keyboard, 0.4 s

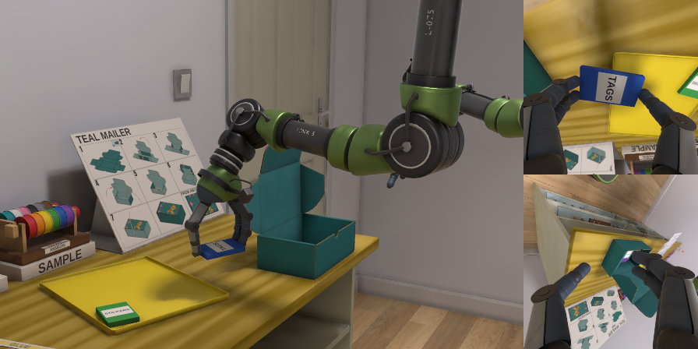R 332 322 1579, -47 73 -50, 7 -53 -84, 59, tips 0 -39 146, 12 38 147, -12 38 147. L -81 375 1197, -3 100 9, -77 3 -63, 81, tips 0 48 146, 12 -49 147, -12 -51 147. Base. Camera 478, 0 20 98, 100 -1 0

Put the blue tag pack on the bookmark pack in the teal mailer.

L> d87 r9 w53 i5 q11 l1 x15
